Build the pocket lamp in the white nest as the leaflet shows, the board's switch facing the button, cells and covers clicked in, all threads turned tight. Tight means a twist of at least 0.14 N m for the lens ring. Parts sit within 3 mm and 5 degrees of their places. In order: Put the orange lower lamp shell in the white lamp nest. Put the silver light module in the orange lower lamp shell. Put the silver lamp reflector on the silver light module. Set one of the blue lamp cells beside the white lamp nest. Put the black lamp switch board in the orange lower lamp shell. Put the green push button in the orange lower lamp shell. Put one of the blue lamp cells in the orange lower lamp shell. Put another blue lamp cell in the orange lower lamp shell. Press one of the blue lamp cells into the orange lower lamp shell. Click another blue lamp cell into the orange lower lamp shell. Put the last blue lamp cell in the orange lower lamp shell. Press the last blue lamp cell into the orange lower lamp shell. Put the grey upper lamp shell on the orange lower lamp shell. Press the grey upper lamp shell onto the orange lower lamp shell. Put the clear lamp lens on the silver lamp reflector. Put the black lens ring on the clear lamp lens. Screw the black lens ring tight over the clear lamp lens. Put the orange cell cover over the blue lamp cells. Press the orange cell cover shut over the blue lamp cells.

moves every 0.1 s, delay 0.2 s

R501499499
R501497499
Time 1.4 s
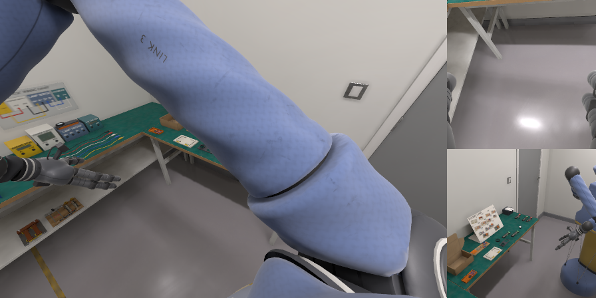C538 R374607352511573568588524460152t500408677i515590678m485590678e445481328 E467538

R500494499e499498501
R500490499e499493501
R501486499e499488502
R501482499e499485502
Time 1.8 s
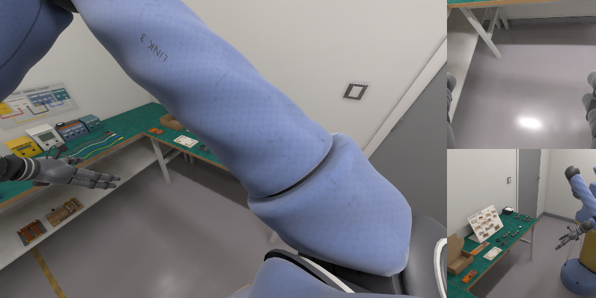C538 R374607352511573568588524460152t500408677i515590678m485590678e445481328 E467538

R501478499e500482501
R501474499e501480501
R500475499e500480501
R500477499e499481501
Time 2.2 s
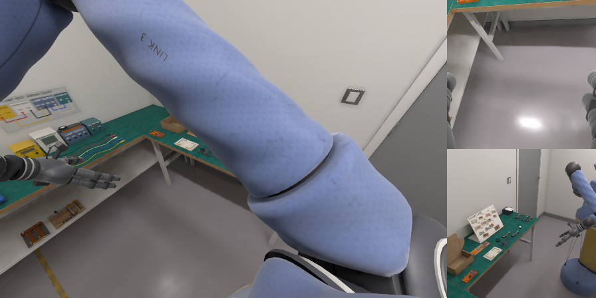C538 R375606352511573568588524460152t500408677i515590678m485590678e445481328 E467538

R500479499e499482501
R501479499e499483501
R501480499e499483502
R501479499e499483502
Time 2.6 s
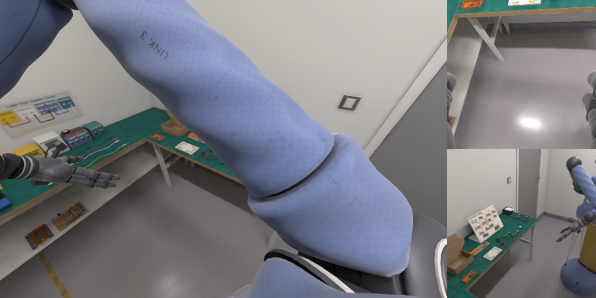C538 R374605352511573568588524460152t500408677i515590678m485590678e446481328 E467538

R500480499e499483501
R500481499e498484501
R501479499e499482501
R501479499e499482501
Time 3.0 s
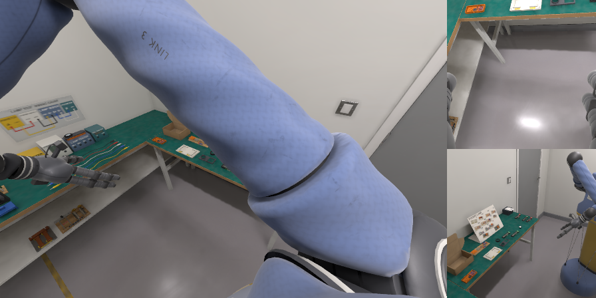C538 R374605352511573568588524460152t500408677i515590678m485590678e446481328 E467538

R501478499e499482501
R500479498e499483502
R500479499e499483502
R501480499e499483501
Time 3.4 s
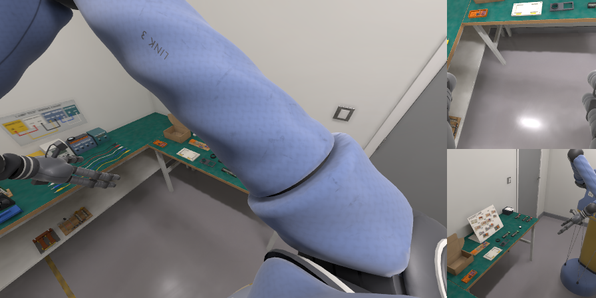C538 R375605352511573568588524460152t500408677i515590678m485590678e446481328 E467538

R501479499e499482501
R501478499e499482501
R500479499e499483501
R500480498e499484501
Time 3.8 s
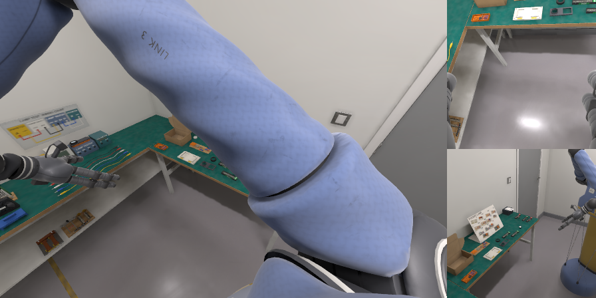C538 R375605352511573568588524460152t500408677i515590678m485590678e446481328 E467538

R501481498e499484502
R501480499e499483502
R501479499e499483501
R500480499e499484501
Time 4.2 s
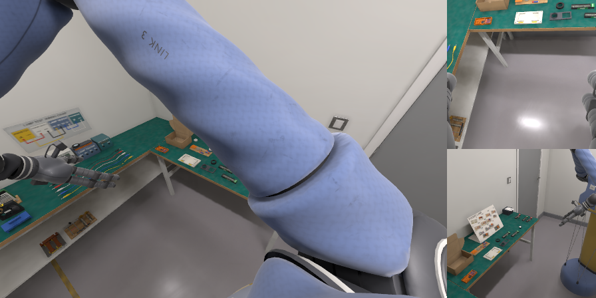C538 R375605352511573568588524460152t500408677i515590678m485590678e446481328 E467538

R500482499e498485501
R501483499e498485502
R501486499e497486502
R501490499e497492502
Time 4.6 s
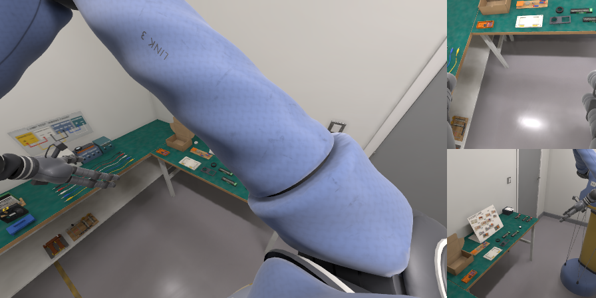C538 R374605352511573568588524460152t500408677i515590678m485590678e446480328 E467538

hold
hold
hold
hold
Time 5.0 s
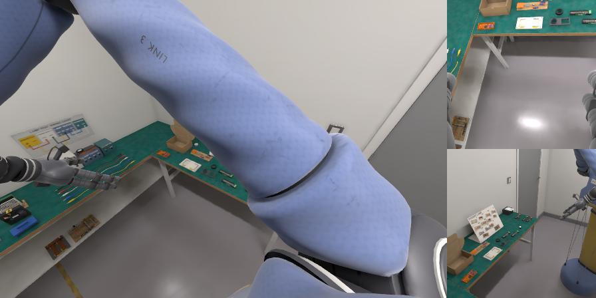C538 R375607352512573568588524460152t500408677i515590678m485590678e445481328 E467538

hold
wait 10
B501501499
B504502497
B507504494
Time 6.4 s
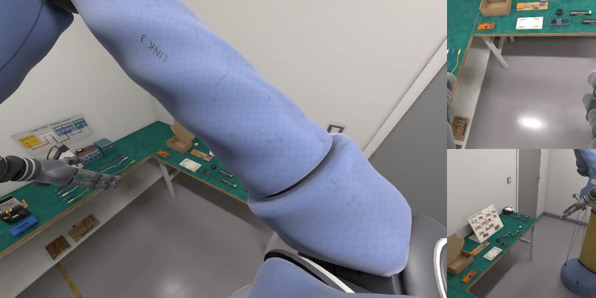C538 R375607352511573568588524460152t500408677i515590678m485590678e445481328 E467538

B511506492
R499499499 B514509489
B517511486
B521512483
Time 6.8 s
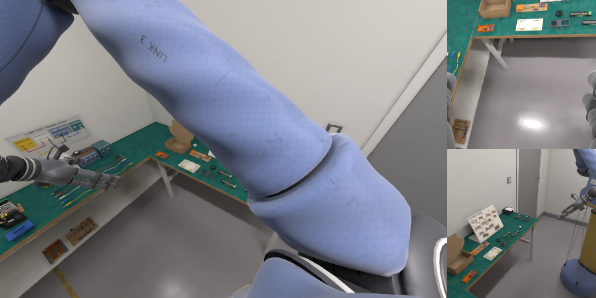C537 R374607353511573568588524460152t500408677i515590678m485590678e444481328 E467538

B524514481
B527516479
B530517476
B533518474
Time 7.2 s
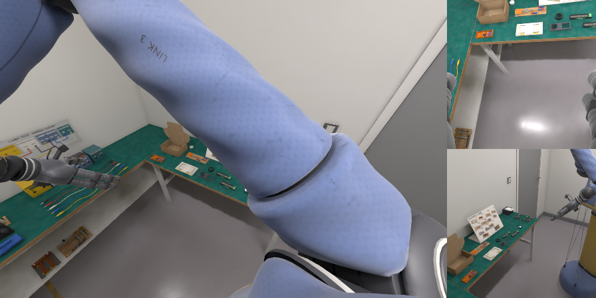C538 R374607352511573568588524460152t500408677i515590678m485590678e445481328 E467538

B536520472
B538522471
B540523469
B542524466
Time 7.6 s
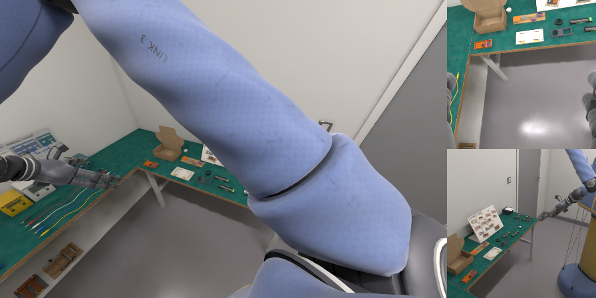C538 R374607353511573568588524460152t500408677i515590678m485590678e446481326 E467538

B544525465
B546526464
B548527463
B549527461
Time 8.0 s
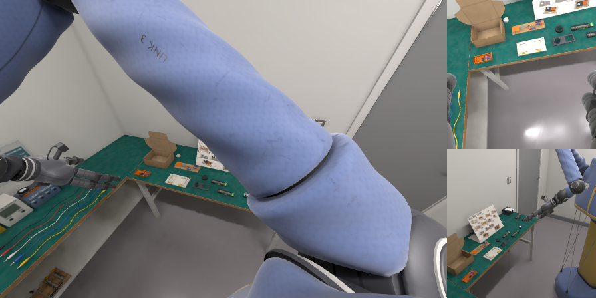C538 R374607352511573568588524460152t500408677i515590678m485590678e446481326 E467538

B550528461
B551529460
B551529460
B552528460
